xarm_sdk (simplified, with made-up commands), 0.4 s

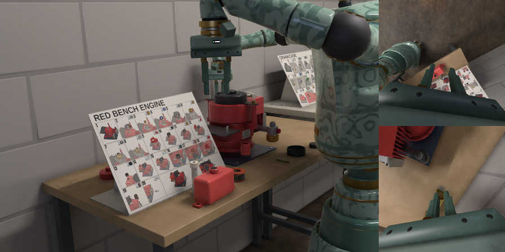R 463 -476 939, 1 7 -100, 100 0 1, 12. L 468 399 1111, 1 -1 -100, 100 10 0, 34. Base. Camera 458 1359 1263, 8 -97 -24, -100 -7 -5
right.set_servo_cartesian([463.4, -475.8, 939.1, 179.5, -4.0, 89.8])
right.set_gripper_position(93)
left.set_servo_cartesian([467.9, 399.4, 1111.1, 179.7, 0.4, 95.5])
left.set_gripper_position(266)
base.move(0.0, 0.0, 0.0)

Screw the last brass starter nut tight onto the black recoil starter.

right.set_servo_cartesian([473.6, -424.8, 961.2, 179.6, -4.2, 122.7])
right.set_gripper_position(0)
base.move(0.1, -0.1, 0.0)
